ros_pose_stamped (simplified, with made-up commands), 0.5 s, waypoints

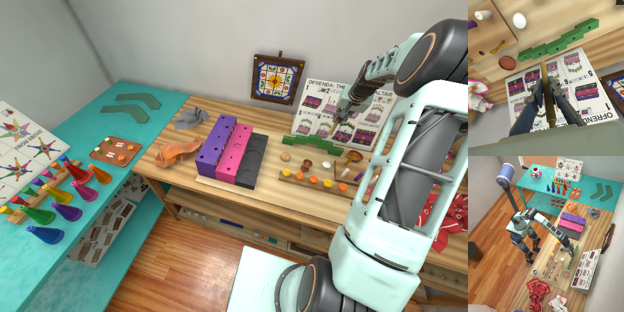R 719 -96 224, 40 -6 -92, 16 99 0, 15. Base. Camera -8 158 751, 59 19 -79, 30 -95 0
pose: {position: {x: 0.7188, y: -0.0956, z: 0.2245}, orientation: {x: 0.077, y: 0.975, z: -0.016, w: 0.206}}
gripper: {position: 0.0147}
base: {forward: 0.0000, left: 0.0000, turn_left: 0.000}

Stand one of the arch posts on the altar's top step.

pose: {position: {x: 0.7423, y: 0.0935, z: 0.2533}, orientation: {x: -0.072, y: 0.975, z: 0.016, w: 0.210}}
gripper: {position: 0.0000}
base: {forward: 0.0000, left: -0.0002, turn_left: 0.000}
